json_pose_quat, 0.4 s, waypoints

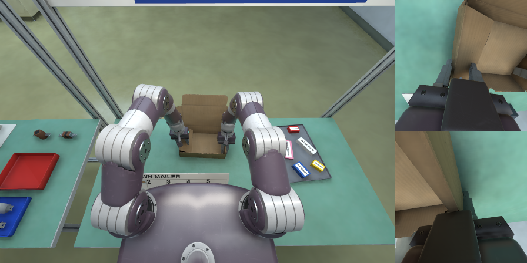R 415 -156 24, -37 1 -93, -2 -100 0, 14. L 447 83 71, -1 -12 -99, -3 -99 12, 43. Base. Head 0 58. Camera 9 1 888, 53 0 -85, 0 -100 0
{"right": {"position": [0.415, -0.156, 0.024], "rotation": [0.003, -0.982, 0.011, 0.187], "gripper": 0.014}, "left": {"position": [0.447, 0.083, 0.071], "rotation": [0.062, 0.998, -0.014, -0.007], "gripper": 0.043}, "base": [0.000, 0.000, 0.000], "head": [0.001, 1.013]}

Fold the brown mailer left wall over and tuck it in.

{"right": {"position": [0.413, -0.156, 0.018], "rotation": [0.005, -0.979, 0.012, 0.206], "gripper": 0.012}, "left": {"position": [0.447, 0.081, 0.058], "rotation": [0.063, 0.998, -0.013, -0.007], "gripper": 0.042}, "head": [0.001, 1.011]}
